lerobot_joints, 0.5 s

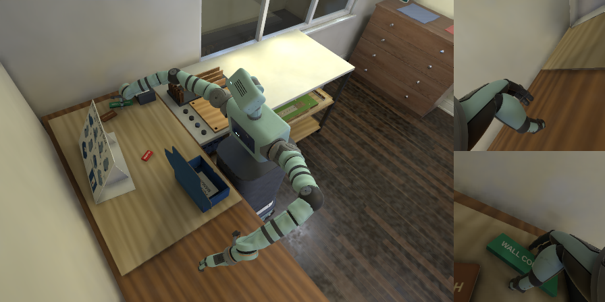R joints 53 88 -61 58 82 -74 133, 482 -747 824, 26 -9 -96, -32 -95 0, 44, tips 13 0 104, 13 77 105, 5 37 63. L joints -49 132 39 87 159 -18 -34, 599 396 931, 20 -7 -98, -92 34 -21, 40, tips 13 -13 105, 18 -66 105, 4 -65 105. Torso joints 168. Base. Camera 791 614 2050, -42 -45 -79, -80 59 9
{"right_j1.pos": 53.1, "right_j2.pos": 87.9, "right_j3.pos": -60.7, "right_j4.pos": 57.6, "right_j5.pos": 82.4, "right_j6.pos": -74.2, "right_j7.pos": 132.8, "right_grip.pos": 55, "right_thumb_x.pos": 12.8, "right_thumb_y.pos": -0.1, "right_thumb_z.pos": 104.4, "right_index_x.pos": 13.0, "right_index_y.pos": 76.9, "right_index_z.pos": 105.0, "right_middle_x.pos": 5.2, "right_middle_y.pos": 36.7, "right_middle_z.pos": 62.9, "left_j1.pos": -49.3, "left_j2.pos": 131.6, "left_j3.pos": 38.8, "left_j4.pos": 86.8, "left_j5.pos": 158.5, "left_j6.pos": -18.5, "left_j7.pos": -33.7, "left_grip.pos": 50, "left_thumb_x.pos": 12.8, "left_thumb_y.pos": -13.0, "left_thumb_z.pos": 104.7, "left_index_x.pos": 17.8, "left_index_y.pos": -65.7, "left_index_z.pos": 105.3, "left_middle_x.pos": 3.6, "left_middle_y.pos": -65.4, "left_middle_z.pos": 105.4, "t1.pos": 168.2, "forward.pos": 0.0, "left.pos": 0.0, "turn_left.pos": 0.0}

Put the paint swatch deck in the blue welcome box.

{"right_j1.pos": 53.1, "right_j2.pos": 87.9, "right_j3.pos": -60.7, "right_j4.pos": 57.6, "right_j5.pos": 82.5, "right_j6.pos": -74.2, "right_j7.pos": 132.8, "right_grip.pos": 42, "right_thumb_x.pos": 12.9, "right_thumb_y.pos": 7.3, "right_thumb_z.pos": 104.4, "right_index_x.pos": 13.0, "right_index_y.pos": 69.8, "right_index_z.pos": 105.0, "right_middle_x.pos": 5.2, "right_middle_y.pos": 36.7, "right_middle_z.pos": 62.9, "left_j1.pos": -49.3, "left_j2.pos": 131.6, "left_j3.pos": 38.8, "left_j4.pos": 86.8, "left_j5.pos": 158.5, "left_j6.pos": -18.5, "left_j7.pos": -33.7, "left_grip.pos": 50, "left_thumb_x.pos": 12.9, "left_thumb_y.pos": -12.9, "left_thumb_z.pos": 104.7, "left_index_x.pos": 17.7, "left_index_y.pos": -65.2, "left_index_z.pos": 105.3, "left_middle_x.pos": 3.7, "left_middle_y.pos": -65.8, "left_middle_z.pos": 105.7, "t1.pos": 168.2, "forward.pos": 0.1, "left.pos": 0.0, "turn_left.pos": 0.0}
